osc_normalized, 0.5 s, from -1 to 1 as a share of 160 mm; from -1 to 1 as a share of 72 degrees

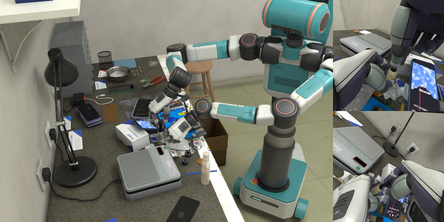R 552 -404 103, 0 0 -100, 77 -63 0, 7, tips 15 35 121, 23 59 122, 6 55 123, -8 28 65, -17 31 57. L 556 -398 45, 9 -76 -64, -99 -12 0, 24, tips 15 -24 122, 24 -63 123, 6 -63 123, -8 -29 67, -16 -31 59. Camera 1483 225 909, -71 -45 -55, -51 86 -5

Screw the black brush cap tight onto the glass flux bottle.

[-0.008, -0.009, 0.003, -0.005, -0.004, -0.406, 0.80, -0.007, -0.071, 0.024, 0.006, 0.029, 0.005, 0.003, 0.045, 0.018, 0.001, -0.001, 0.011, 0.000, 0.000, 0.000, -0.006, -0.012, -0.005, 0.000, 0.000, -0.004, 0.81, 0.000, 0.000, 0.000, 0.000, 0.000, 0.000, 0.000, 0.000, 0.000, 0.000, 0.000, 0.000, 0.000, 0.000, 0.000]
